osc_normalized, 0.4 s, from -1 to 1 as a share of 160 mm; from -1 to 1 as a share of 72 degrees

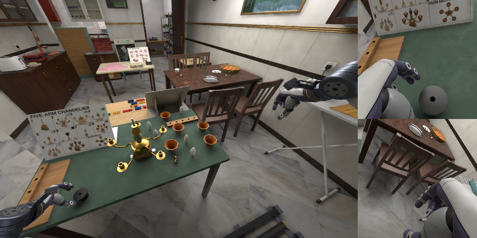R 541 -419 1178, 9 -2 -100, 98 -17 9, 26, tips 15 18 124, 15 76 125, 7 43 74, -10 40 66, -21 39 59. L 335 499 851, 24 -25 -94, -72 -70 0, 76, tips 15 -1 124, 24 -92 126, 6 -92 125, -10 -41 66, -22 -39 60. Base. Head 0 40. Camera 135 0 1477, 77 0 -64, 0 -100 0

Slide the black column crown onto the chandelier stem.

[0.000, 0.000, 0.000, 0.000, 0.000, 0.000, 0.44, 0.000, 0.000, 0.000, 0.000, 0.000, 0.000, 0.000, 0.000, 0.000, 0.000, 0.000, 0.000, 0.000, 0.000, 0.000, 0.025, -0.019, -0.085, 0.000, 0.000, 0.000, -0.58, 0.000, 0.000, 0.000, 0.000, 0.000, 0.000, 0.000, 0.000, 0.000, 0.000, 0.000, 0.000, 0.000, 0.000, 0.000, 0.000, 0.000, 0.000, 0.000, 0.000]
